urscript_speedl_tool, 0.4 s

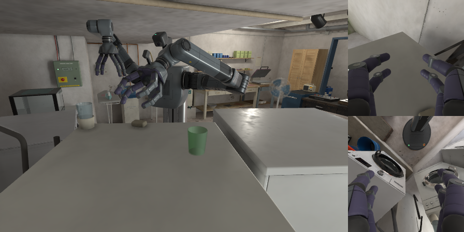R -394 116 1202, 0 100 0, 92 0 -38, 151, tips 22 -87 176, 22 87 176, -22 87 176, -22 -87 176. L -143 140 630, -48 50 -72, -83 0 55, 79, tips 22 49 176, 22 -49 176, -22 -50 176, -22 49 176. Camera 1655, 0 31 95, 100 -1 0

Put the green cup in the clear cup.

speedl(in_tool([0.000, 0.000, 0.000, 0.00, 0.00, 0.00]), a=5) # right
rq_move(0) # right
set_thumb([0.000, 0.000, 0.000]) # right
set_index([0.000, 0.000, 0.000]) # right
set_middle([0.000, 0.000, 0.000]) # right
set_ring([0.000, 0.000, 0.000]) # right
speedl(in_tool([-0.018, -0.230, -0.021, 0.13, 0.00, -0.08]), a=5) # left
rq_move(121) # left
set_thumb([0.000, 0.000, 0.000]) # left
set_index([0.000, 0.000, 0.000]) # left
set_middle([0.000, 0.000, 0.000]) # left
set_ring([0.000, 0.000, 0.000]) # left
